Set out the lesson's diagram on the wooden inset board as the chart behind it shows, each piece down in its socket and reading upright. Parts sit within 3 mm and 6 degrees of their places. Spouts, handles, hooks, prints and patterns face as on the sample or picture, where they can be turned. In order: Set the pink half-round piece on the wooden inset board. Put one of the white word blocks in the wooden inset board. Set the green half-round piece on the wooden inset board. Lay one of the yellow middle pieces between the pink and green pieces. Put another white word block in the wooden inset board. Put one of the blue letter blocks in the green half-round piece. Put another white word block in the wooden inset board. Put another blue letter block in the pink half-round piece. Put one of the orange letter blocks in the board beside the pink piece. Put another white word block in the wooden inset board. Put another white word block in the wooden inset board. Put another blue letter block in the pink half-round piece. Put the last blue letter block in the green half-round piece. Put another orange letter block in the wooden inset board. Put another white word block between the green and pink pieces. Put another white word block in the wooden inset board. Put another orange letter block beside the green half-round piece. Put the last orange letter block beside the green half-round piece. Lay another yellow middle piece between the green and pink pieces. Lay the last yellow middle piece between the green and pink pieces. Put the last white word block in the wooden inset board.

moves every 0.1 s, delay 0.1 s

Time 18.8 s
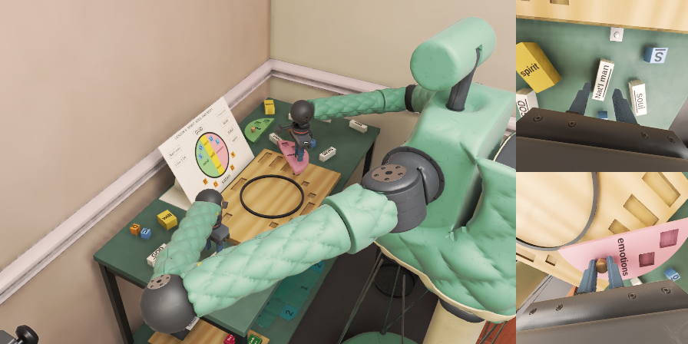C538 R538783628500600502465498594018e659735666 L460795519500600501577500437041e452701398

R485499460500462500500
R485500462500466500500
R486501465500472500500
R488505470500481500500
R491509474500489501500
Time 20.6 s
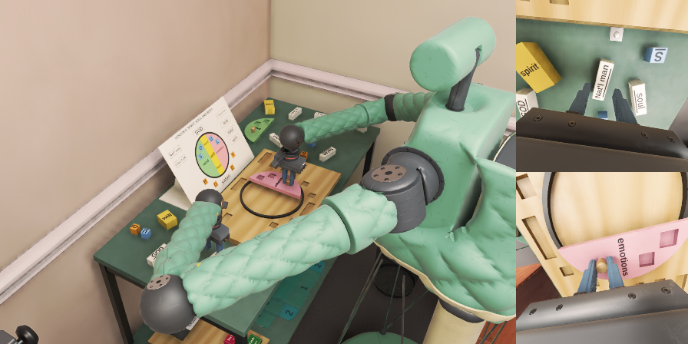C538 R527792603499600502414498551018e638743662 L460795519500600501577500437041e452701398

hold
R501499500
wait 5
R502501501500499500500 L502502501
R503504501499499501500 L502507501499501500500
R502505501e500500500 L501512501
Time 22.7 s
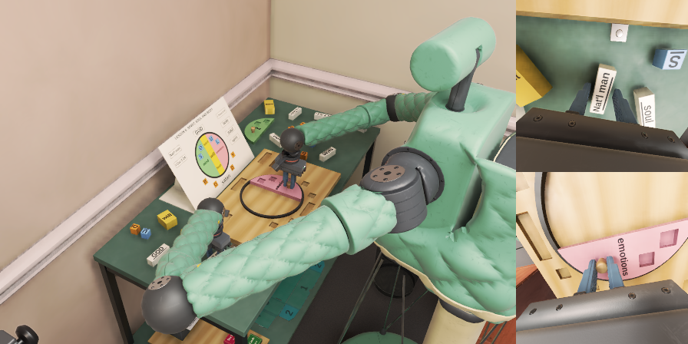C538 R528797604499600500414499550018e640744662 L460805519500600500577500436041e451705401

hold
hold
hold
hold
hold
R502492500 L502492500
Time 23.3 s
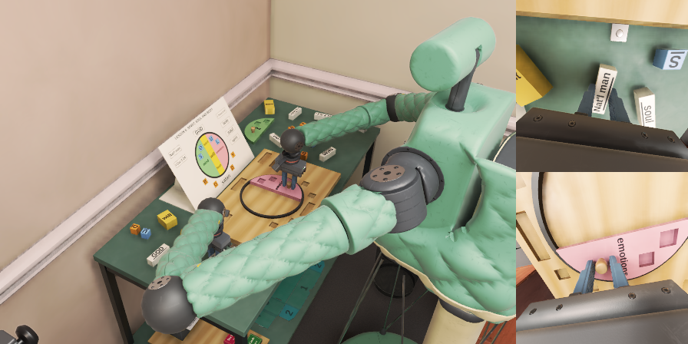C538 R528797604498600501414498550027e640744662 L460805519500600500577500436024e451705401

R501484500 L501484501
R500479503 L501474501
R499478507500501500500 L501468504
R496482518500504500500 L500469514500499500500e493491513
R491487530500508500506 L497472527500498500500
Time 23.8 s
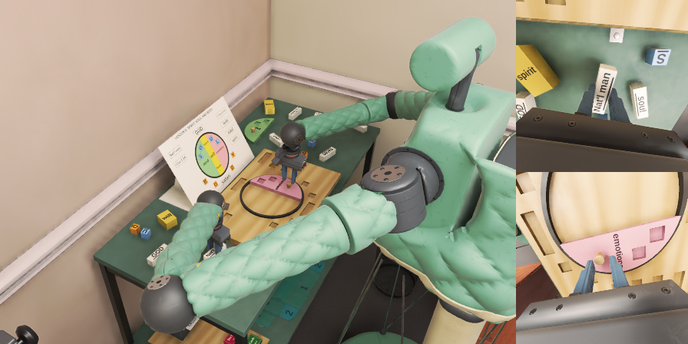C538 R527790605498600501414498551027e640741663 L460796520500600500577500436024e451702400

R486493543499514500500 L495480542500496500500
R484497551499520500500 L492487553500494500500
R483498556500524500500 L492493559500494500500
R482498558500526500500 L492496559500494500500e487507561
R481498560500528500500 L493499558500494500500
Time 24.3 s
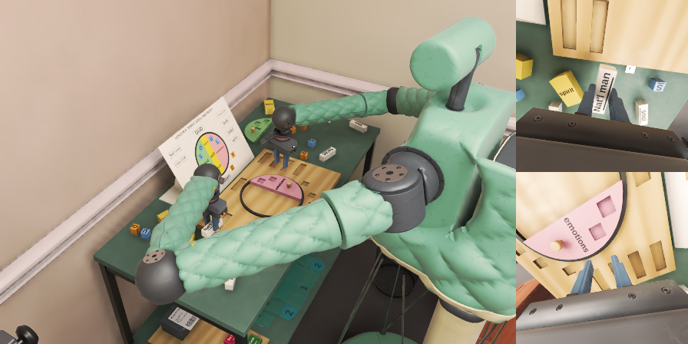C538 R520787628499600501432499573033e641737665 L457787542500600500582500442024e445702420

R481498559501527500500 L494501552501494501500
R481498560501528500500e483495500 L496506542501496501500
R481498560501528500500 L496510529
R480497559501527500500 L498514514
R480498558500526501500 L500516503
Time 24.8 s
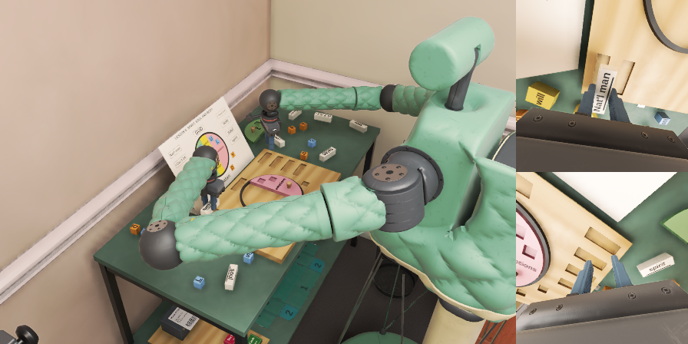C538 R509787661500600500477500597033e636735666 L453790568500600500586500449024e442706444

R480498558501527501500 L501513499
R480498559501527500500 L501508499
R481499556501526500500 L500503499
R482500551501523501500
R484502544501518501500
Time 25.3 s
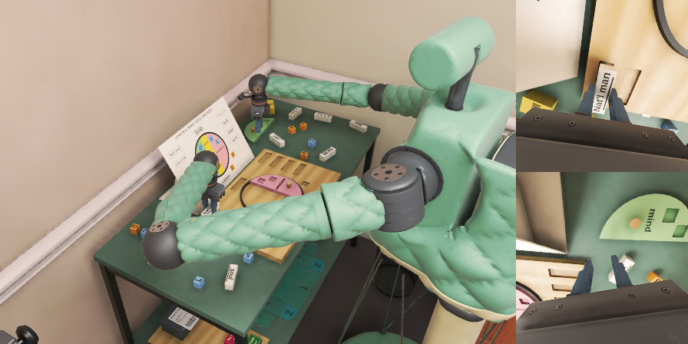C538 R499787692501600500525500597033e623733664 L453796569500600500586500449024e443709446

R488505536501512500500
R491508526501507500500
R495510515501503501500e476496494
R498510506e482500494
R500506502e485501494
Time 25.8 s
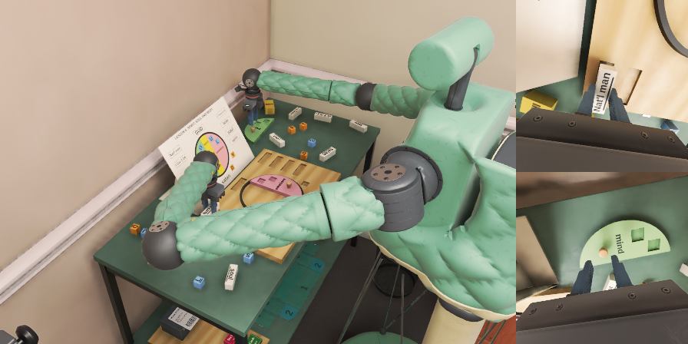C538 R493791710500600500545500589033e612731662 L453796569500600500586500449024e443709446

R500503499
L501499499
hold
hold
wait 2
R500498498
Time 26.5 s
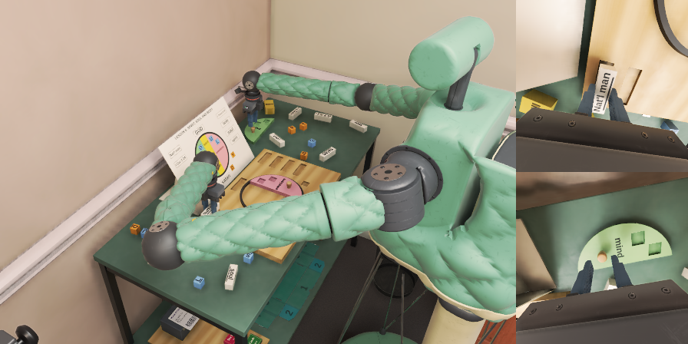C538 R493793711500600500545500590033e611731662 L453796569500600500586500449024e443709446

L500499498
R500498498
hold
hold
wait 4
R501502499500501500500 L501499501
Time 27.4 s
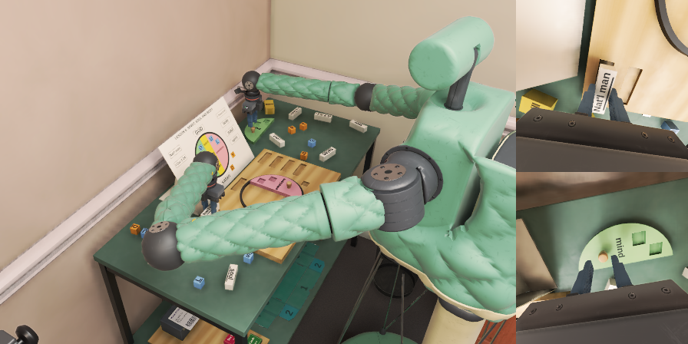C538 R493793710500600500545500590033e611731662 L453796568500600500586500449024e443709445

R501507500 L501500502
R501513501 L501502502500499500500
R501516501 L501504501
R500516499 L502505500
R501512499 L501506499
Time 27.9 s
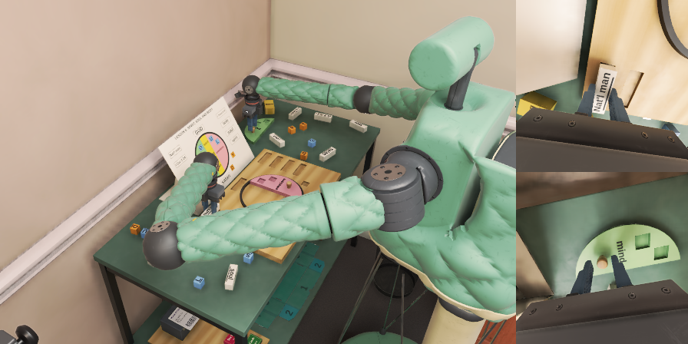C538 R493800711500600500545500589033e610733660 L453798569500600500586500450024e443710447

R501507499 L501505499
R501503499 L501503500
L501501499
L501501498
R501498500
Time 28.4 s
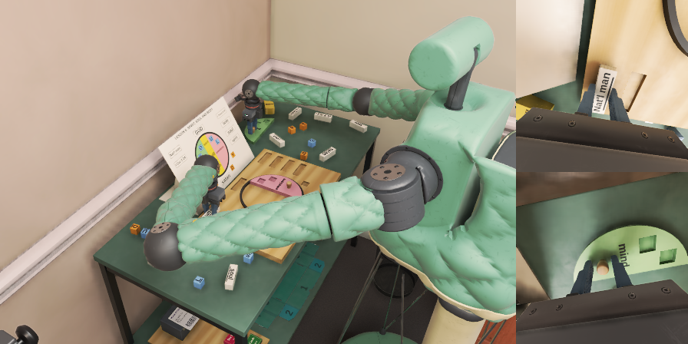C538 R493803711500600500545500589033e609735659 L453801569500600500586500450024e444711447

hold
L501500499
hold
R501498499500500500467 L501500499500500500510
L501500499500500500508
hold
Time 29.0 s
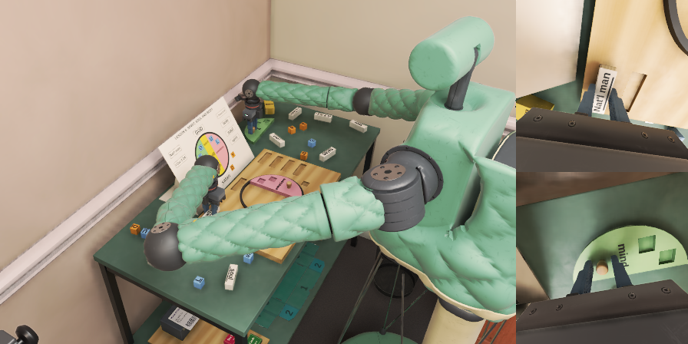C538 R493803711500600500545500589025e609735659 L453801569499600500586501449025e444712447

hold
hold
L501498499
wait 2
R501491499 L501491499
R501482499 L500482498
R501469498 L500474493500499500500
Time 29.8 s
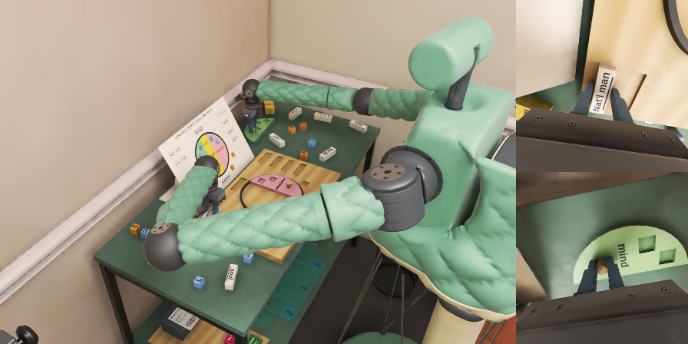C538 R493802711500600500545500589018e610735660 L454800569500600500586500450032e443711447

R503461496500499500500 L501472484500498500527
R506460488500496500500 L502476467500495500500
R512463478500493500500e508491508 L501482451500492500500
R519473465500488499500 L500490439500489500500
R524482455500484499500 L500495433500488499500e509490445
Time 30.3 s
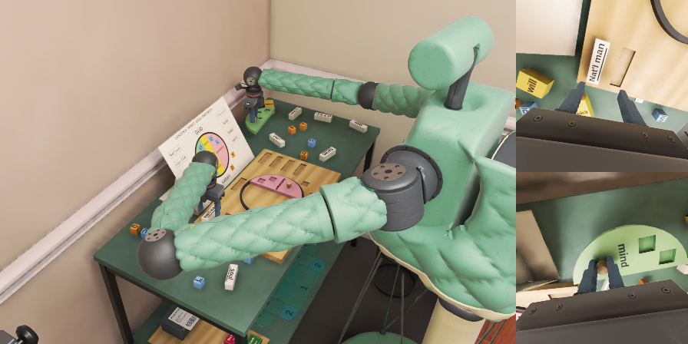C538 R495785706500600500540500591018e616730664 L453788556499600500590500456059e443705432

R526492447500481500500 L497498433500488499500
R526497442499479500500 L492499434500487500500
R522500439499478499500 L486500443499488500500
R516501438500478499500e510505499 L480500455499490500500
R510501438500479500500 L476499476500493500500
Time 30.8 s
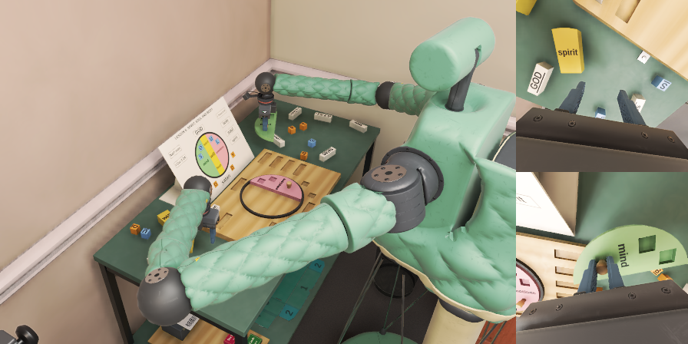C538 R507780678500600501507499600018e634733667 L450787522500600500597500477059e451699400

R507500437499479500500 L476499495500494500500
R504501437499479499500 L479499518499493500500
R503500436499478499500 L483499536499492500500
R503500437500478500500 L487500544500492500500e483508548
R503499435500478500500 L490502544500493501500e485508547
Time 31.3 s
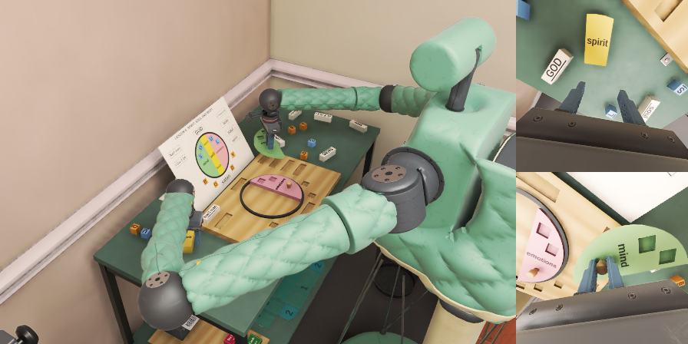C538 R510781645500600501468499595018e635736665 L437788524500600500600500491059e450700402

R503499435500479500500 L494505533500496501500
R503498434499479500500 L498509522
R503498434499479500500 L499509511
R503498437500479500500 L500508503
R503499438500479500500
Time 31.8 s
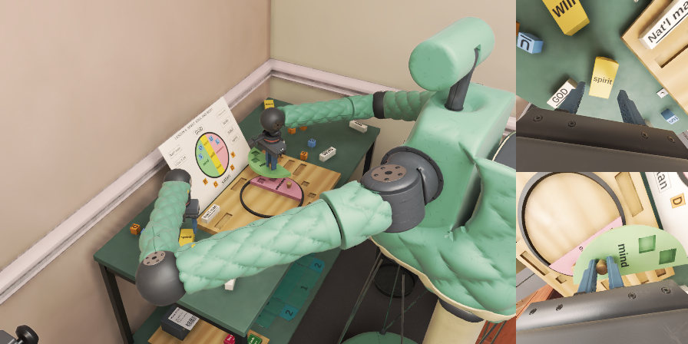C538 R510781610500600501434499575018e625741661 L434792539500600500600500498059e446703417

R503500439500481500500
R503502447500486500500e472508486
R503505455499491500500e476509486 L502498501500499500500
R502511469499495501500
R502517482
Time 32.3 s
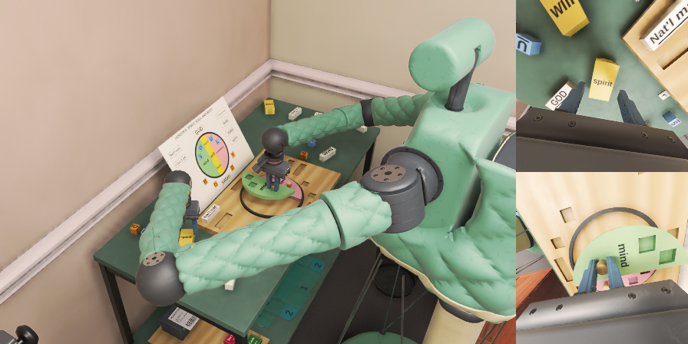C538 R511782581500600501415500553018e612745655 L434793539500600500600500498059e446704418

R502518493 L501498500
R502517498500500500500
R501514501
R501509501
R501503500
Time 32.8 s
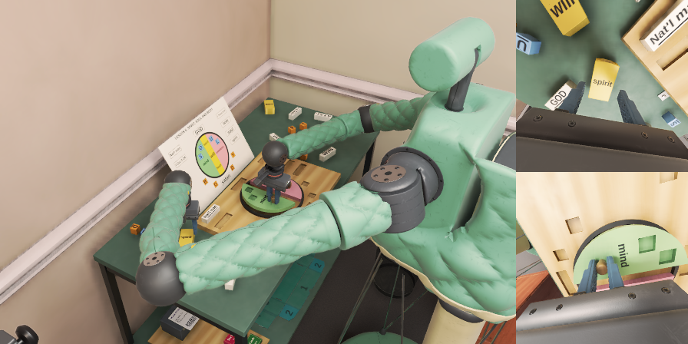C538 R511792576500600501414499551018e611750651 L434793539500600500600500498059e446704417

hold
hold
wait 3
R502499501 L502498501
hold
R502499501
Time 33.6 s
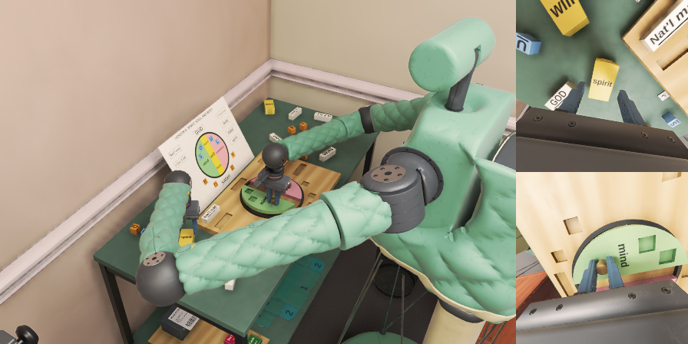C538 R511793576500600501414499551018e612750651 L434793539500600500600500498059e446704418

hold
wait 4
R502499501 L502502501
R503501501500500501500 L502507501
R503503501 L502512501
R502503500 L501515500500501500500
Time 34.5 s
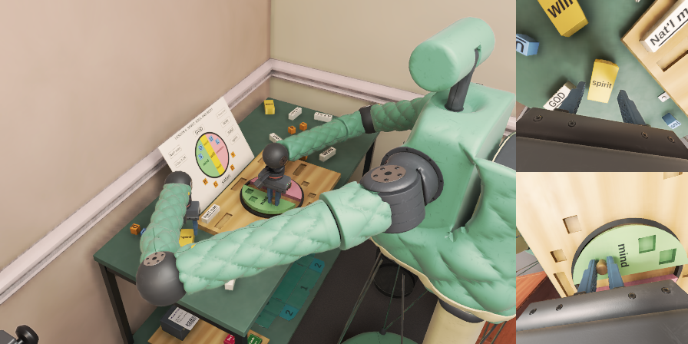C538 R512794576499600500414499551018e613751651 L434795540500600500600500498059e446705418

R501503500 L501516500
R500503499 L501514500
R500503499 L502508500
R500502499 L502503500
hold
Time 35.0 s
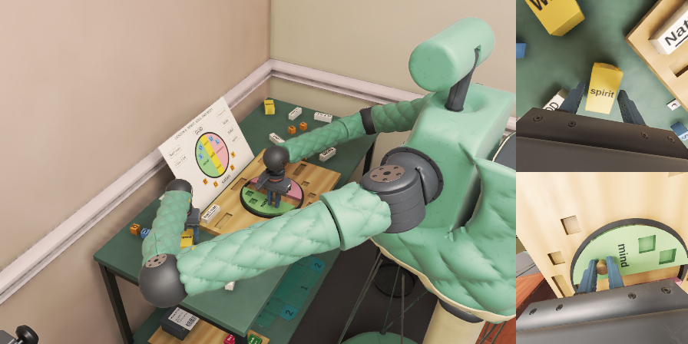C538 R512797576499600500414499551018e613752651 L434803540501600500600499497059e446708420

hold
hold
R502499500500500500510 L501499500500500501460
R501499500500500500509 L501499500500500501460
R501499500 L501498500500500500460
L501498500500500500460
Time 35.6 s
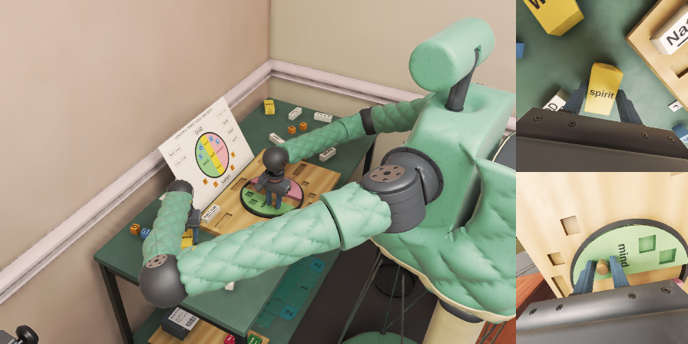C538 R512797576500600500414500551027e613752651 L434803540500600500600500497045e446709420

L501498500500500500490
L502498500500500500490
L501498500500500500490
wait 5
R501491500 L502490501
R502483500 L503482502500499500500
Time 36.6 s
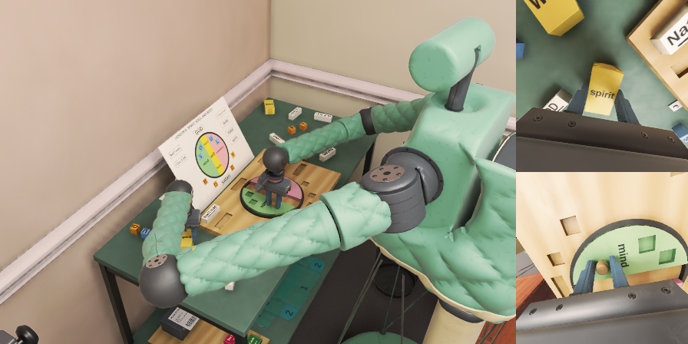C538 R512797576499600500414499551027e613752651 L434803540500600500600500497045e446709420

R504478503 L506471505500496500500
R508478509 L512465510500493500500
R516482520500503500500 L522464522500488500500e494493519
R524488532500506500513 L531468533500483500500e493498530
R532494544499511500500 L539476541500479500500e493504541
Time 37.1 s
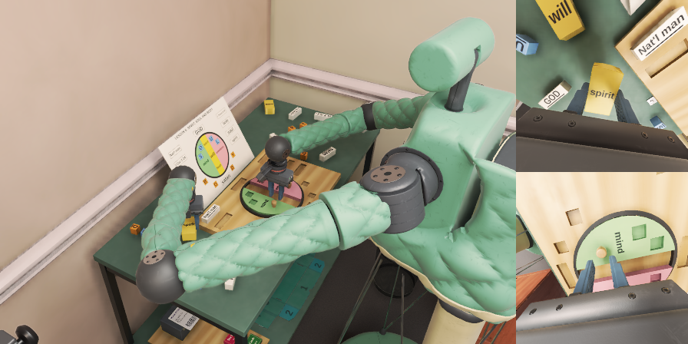C538 R515788580499600501415499552027e616748655 L439790545500600500600500508045e445705422

R537497551499517500500 L544483546500477500500e494508548
R539499553500520500500 L546491547500477500500
R539499553501521500500 L545494547500477500500
R540499554501523500500 L546497547500477500500
R539498554500522500500 L545498546500478500500
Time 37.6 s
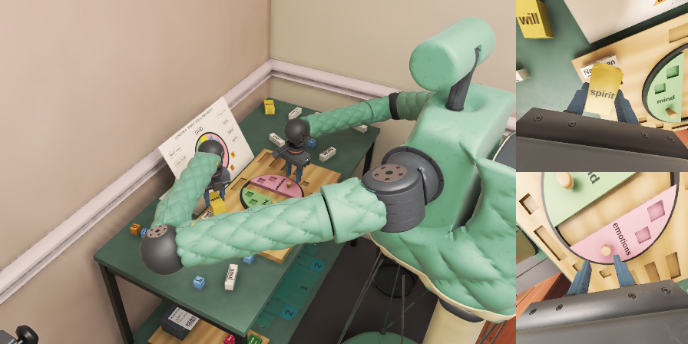C538 R534787606499600500434499575040e646741664 L461782568500600500588500547045e443708444

R539499554500522500500e555477508 L545499547500477500500
R539499554500523500500 L545499547500477500500
R539498553500522500500 L543499544501479500500e512514557
R539498554500522500500 L539501540501482500500e513513552
R539498554500523499500 L532505533501487500500e514514544
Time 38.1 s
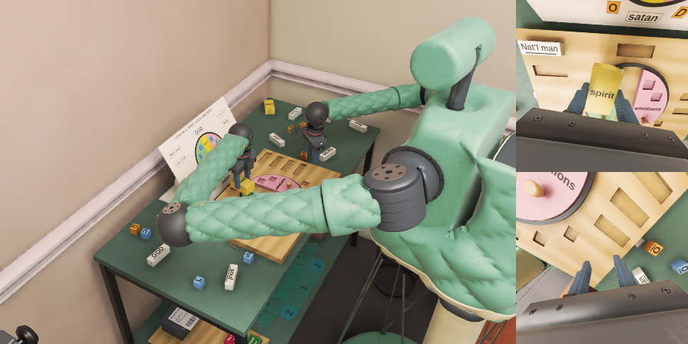C538 R554787635499600500470500595040e677729667 L485782593500600500562500578045e447716473

R538498552500522499500 L523510523500492500500e513514533
R538498553501522500500 L512514512e510513520
R538498552501522500500 L504516503e506510510
R538498552500522500500 L501514499
R539498554500522500500 L500509498
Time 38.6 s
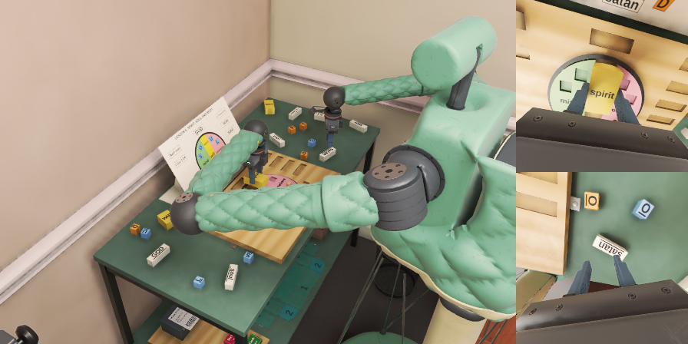C538 R575787664500600500511500599040e701713665 L496789604500600500551500586045e452722486

R539498554500522500500 L500504499
R540498554500523500500
R539498553501523500500
R538498552501522500500 L500498498
R537499551500520500500
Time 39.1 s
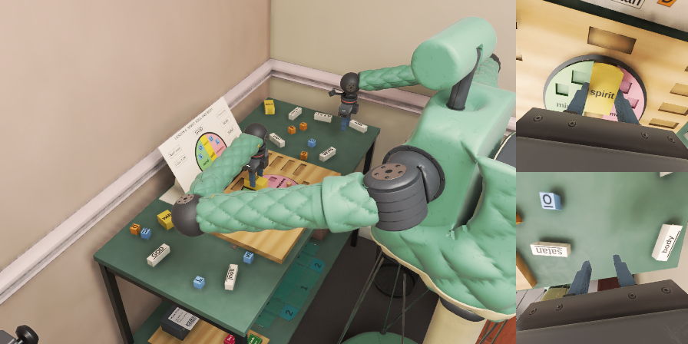C538 R597786693500600500551500586040e716699661 L496792604500600500551500586045e452723486

R536500549500519500500
R532504543501514499500
R527508536501509500500
R518513524500505500500
R511514514
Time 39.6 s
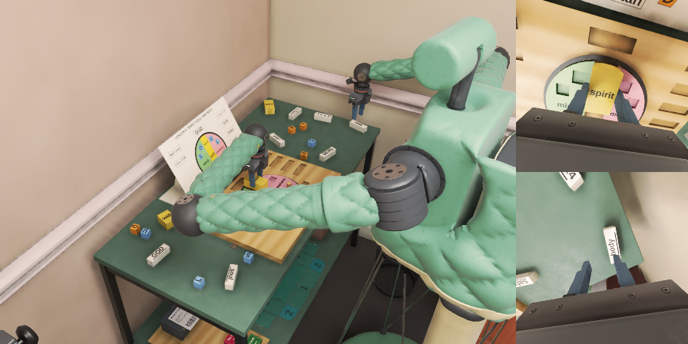C538 R615789718500600500574500567040e721694659 L496792604500600500551500586045e452723486

R504513505
R502508500e492509503
R500503498e493505503
R500498499501500500500e493506503
hold
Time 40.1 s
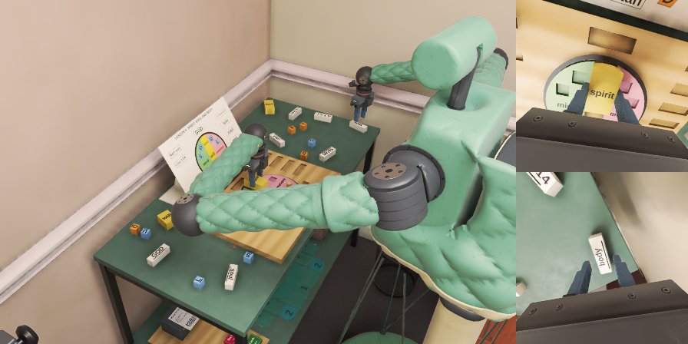C538 R618795722500600500575500566040e720695660 L496792604500600500551500586045e452723486

hold
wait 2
R499498498
R498498497 L499499497
hold
hold
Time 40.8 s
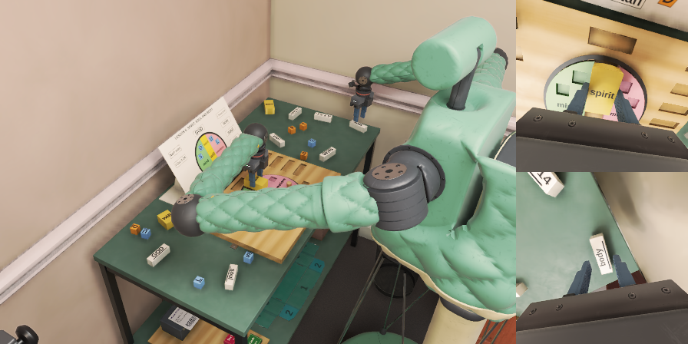C538 R617795722500600500575500566040e719695660 L496792604500600500551500586045e452723485

L500498499
hold
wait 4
R501501499500498500500 L501500499
R501506499500497500500 L502502500
R500512499500497500500 L502504500
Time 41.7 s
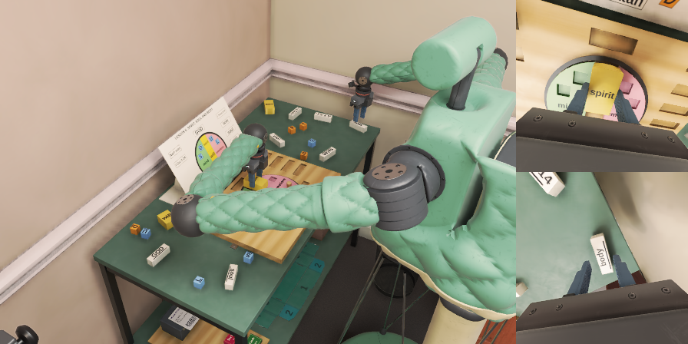C538 R617796722500600500574500567040e719696660 L495792604500600500551500586045e452723485

R500515499500497500500 L501505500
R501515499 L500506499
R500513499 L499506499
R500508499 L499506499
R500503498 L499505499
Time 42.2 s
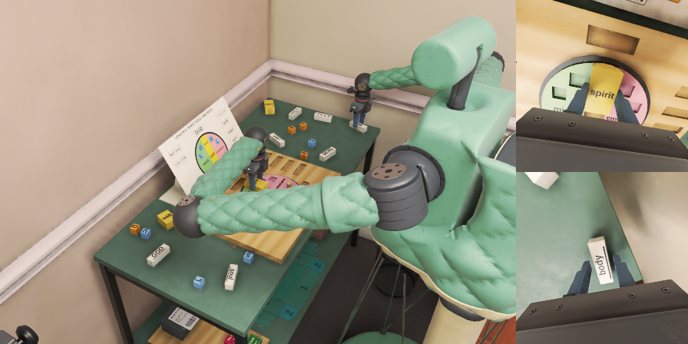C538 R617804722500600500572500570040e718699660 L496796604500600500551500586045e453725486

R501500499 L500503499
L500500499
hold
hold
R500497499501500500460 L500499498500500500510
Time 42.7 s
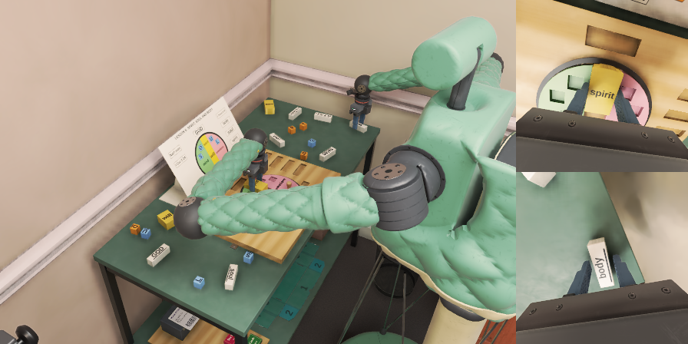C538 R617805722500600500572500570040e717700660 L495797605500600500551500586045e453726486

L500499498500500500509
hold
L500499499
hold
hold
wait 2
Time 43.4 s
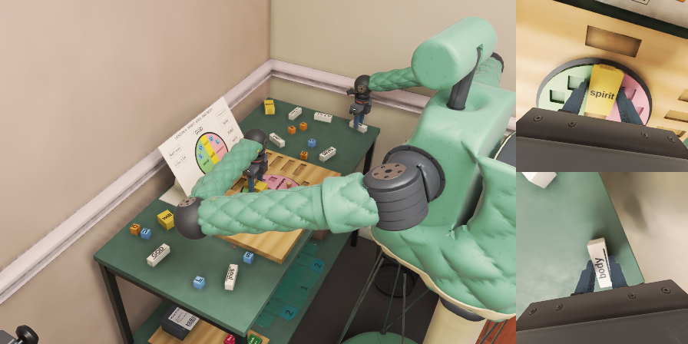C538 R617805722500600500572500570024e717700660 L495798605500600500551500586054e453726486

R500491498 L500491499
R499482497500501500500 L500483497
R493472493500503500500 L500479492
R484467487500505500500 L500480483
R471469477500511500500 L498485468500499500500
R459474469500516500500 L496490453500498500486
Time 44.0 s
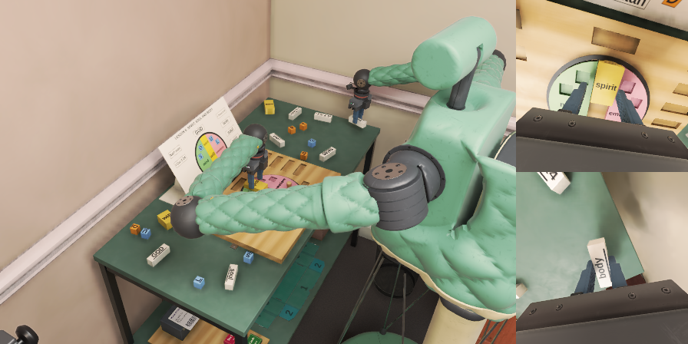C538 R614796720500600500575500567024e718697660 L495790602500600500551500586054e451723483

R451483463500519500500 L495496442
R447490461500521500500 L495498434500498500500e492496444
R446495460500522500500 L496499432e494494441
R447498460500522500500 L496499433500498500500e497493441
R447499460500521501500 L496499433e500493439
